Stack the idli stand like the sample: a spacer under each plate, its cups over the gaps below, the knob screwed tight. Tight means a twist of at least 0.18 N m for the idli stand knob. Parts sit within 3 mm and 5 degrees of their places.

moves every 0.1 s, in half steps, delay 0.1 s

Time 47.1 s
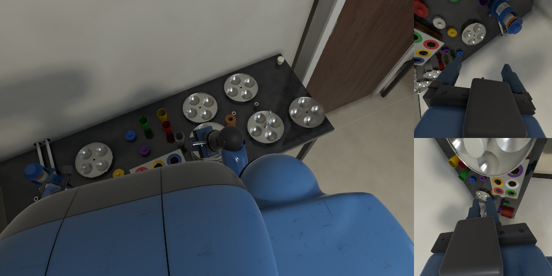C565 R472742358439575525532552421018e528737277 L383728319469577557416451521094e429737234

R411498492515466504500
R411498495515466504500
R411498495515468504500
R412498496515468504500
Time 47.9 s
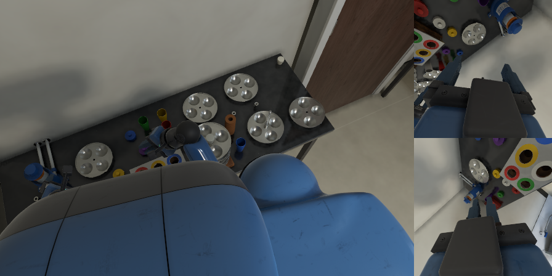C565 R433742355427568507560569460018e517736294 L383728319469577557416451521094e429737234

R411496502517468507500
R411496502516468508500
R410498505515468507500
R411498506516468508500
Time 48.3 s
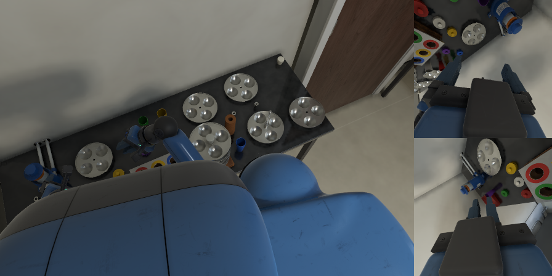C565 R413742355423564496563576484018e506732303 L383728319469577557416451521094e429737234

R411498506516468508500
R417498507514470510500
R429496506511476509500
R446498506509484506500
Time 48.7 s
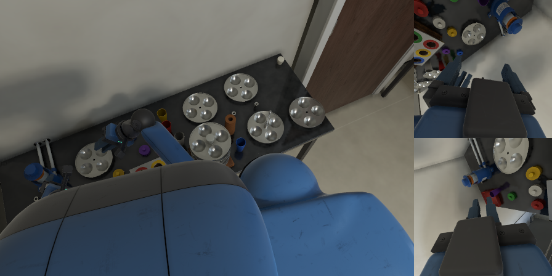C565 R394741356421560485559580507018e495726312 L383728319469577557416451521094e429737234

R471498504
hold
R503498500500500500500
hold
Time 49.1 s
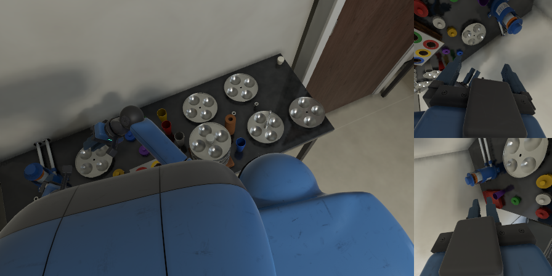C565 R388741356421559483558581513018e492724314 L383728319469577557415451521094e429737234

hold
R498506501e500506500 L500506500e500506500
R498518501e500518500 L500518500e500518500
R500530500e500532500 L500532500e500532500
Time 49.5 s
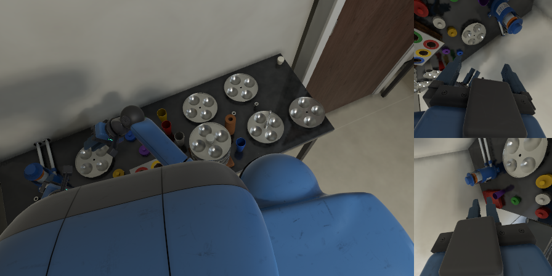C565 R389743357421559482558581513018e492726314 L383730319469577557416451521094e430739234

R500540500e500540500 L500542500e502540499
R501550502e502544499 L500550500e503542493
R500550500e502542499 L500548500e504542495
R502544499e502542499 L500542500e502540499
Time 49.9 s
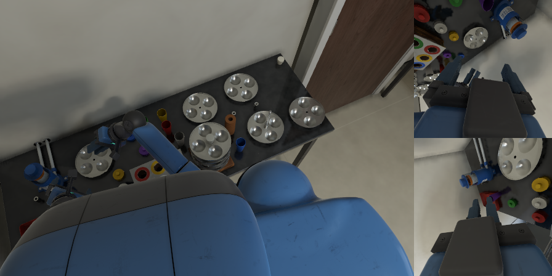C565 R389754357421559482558581513018e492735314 L383741319469577557416451521094e430748232

R502538499e500540500 L500540500e500540500
R500538500e500540500 L500540500e500540500
R500540500e500540500 L502540499e500540500
R500540500e500540500 L502540499e500540500
